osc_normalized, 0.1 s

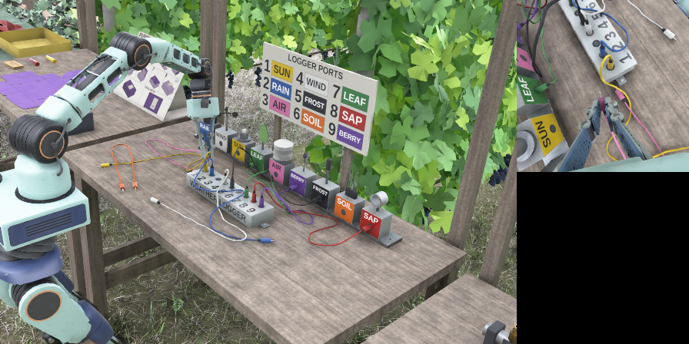R 622 93 70, -11 -33 -94, -97 26 3, 12. Base. Camera -453 -1362 922, 60 66 -45, 76 -65 5

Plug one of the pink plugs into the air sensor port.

[0.027, -0.089, 0.046, 0.001, 0.029, 0.225, 1.00, 0.000, 0.000, 0.000]
